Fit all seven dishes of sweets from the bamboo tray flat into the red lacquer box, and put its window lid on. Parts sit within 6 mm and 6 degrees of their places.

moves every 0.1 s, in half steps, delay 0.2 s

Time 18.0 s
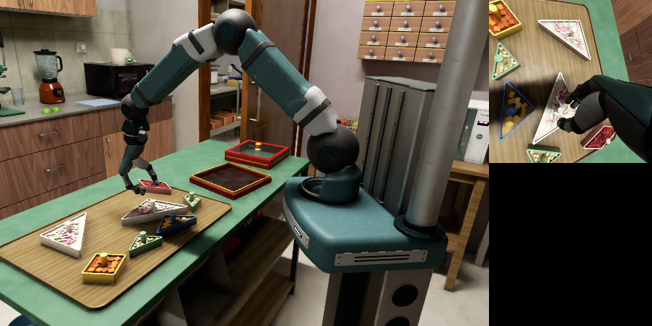C520 R433598480556582509418557491033t515522624i521571625m504571625e495489454

hold
hold
R498520503t500506500i500495500m500495500
R497540505
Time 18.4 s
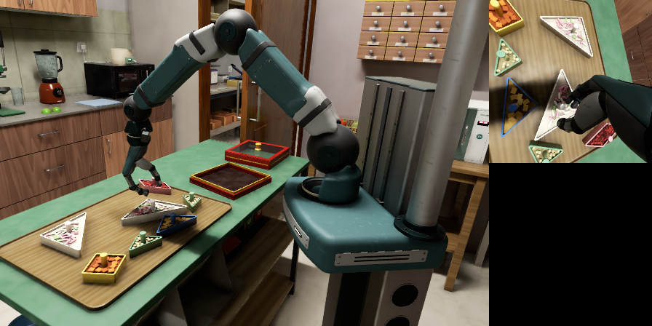C520 R434599480557582509419557490033t515522624i521571625m504571625e495489454

R497546505i500495500m500495500
R499542502500500500500t500505500i500495500m500495500
R503532499t500504500i500495500m500495500
R503522499t500504500i501500500m500495500
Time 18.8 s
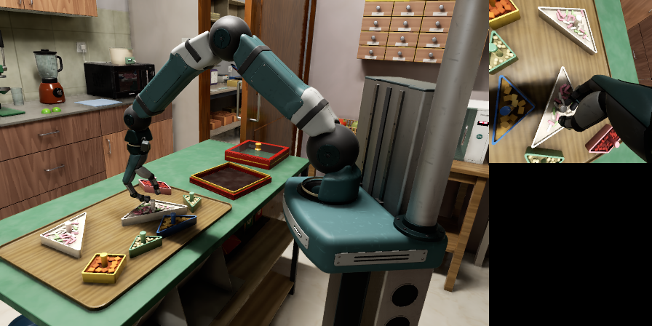C520 R434607481557582509419558490022t515528624i521566625m504566625e492492456

R504514501t500504500i500502500m500495500
R503508499t500499500m500495500
R500504500t500499500m500495500
Rm500495500
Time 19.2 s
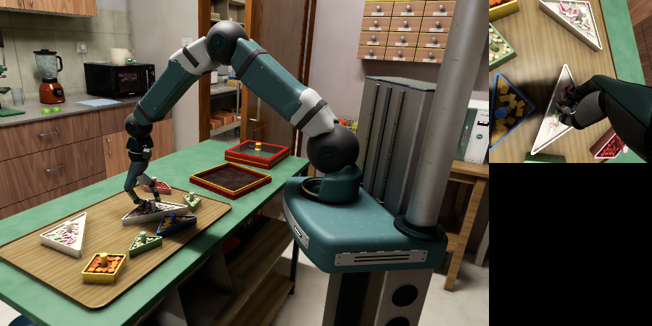C520 R434611481557582509419558490015t515532625i521564625m504559625e490495457

Rm500495500
Rt501502500i500502501m500497500
R500502500t501508498i500498500m500499499
R496502499t501514496i500494498m500498498
R488500499t502518494i500491497m500496497
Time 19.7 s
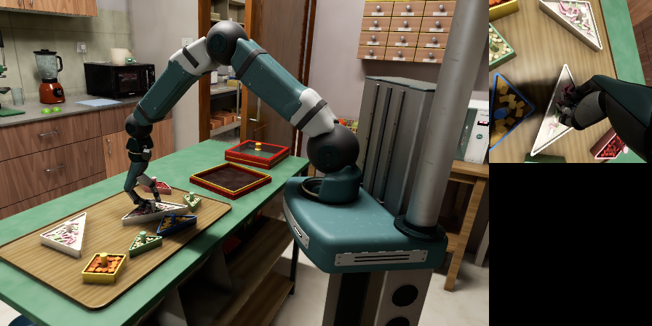C520 R434611481557582509419558490013t515530625i521563625m504553626e490495456

R484492499
R485484497500498500500i499490497
R491466499m501499500
R496448499501500503500i499488497m501498500
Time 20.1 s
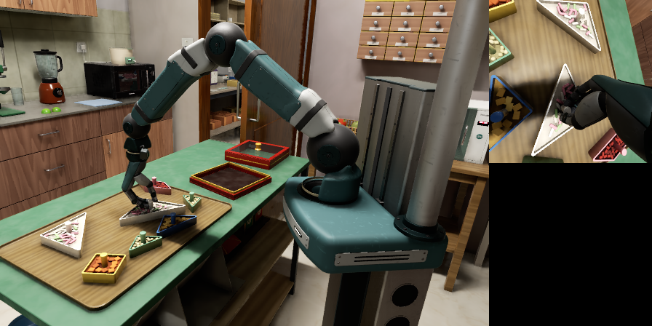C520 R432611481557582509419558490007t515534624i522562625m504551623e489496456

R500430500503500509500i499487496
R504422498505500513500
R504430498505500513500t501511497i499486495m500497499
R501450498505500511500
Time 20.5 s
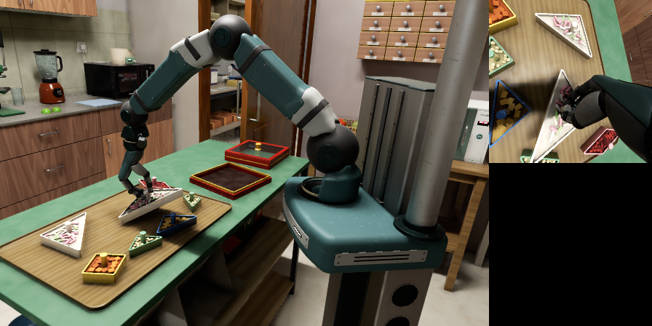C520 R431601481554583511417555491004t515538623i521563626m505551624e494490454

R500474500503500507500
R500492500
Rt501513496i499485495m500497499
hold
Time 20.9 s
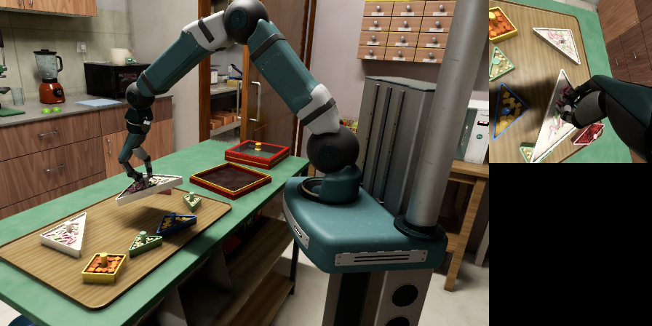C520 R431590480547587513413548492004t515537623i522563625m504550624e501483451

Rt502512496
Ri499488496
Rt503513496
hold
